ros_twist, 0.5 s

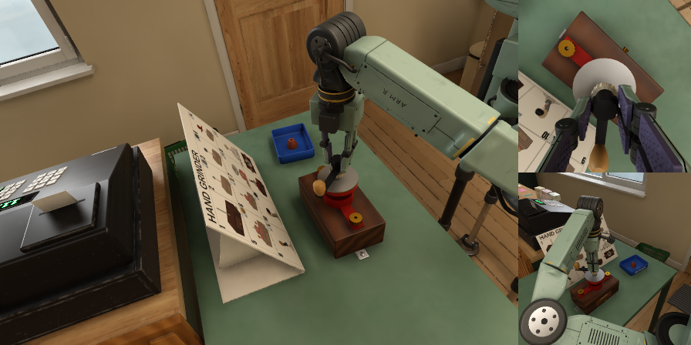R 609 -133 204, 0 0 -100, -51 86 0, 28. Base. Camera 915 273 672, -23 -69 -69, -87 46 -17

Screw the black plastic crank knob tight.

twist: {linear: {x: 0.000, y: -0.001, z: 0.000}, angular: {x: 0.01, y: 0.00, z: -2.16}}
gripper: {position: 0.000}
cmd_vel: {linear: {x: 0.000, y: 0.000}, angular: {z: 0.000}}
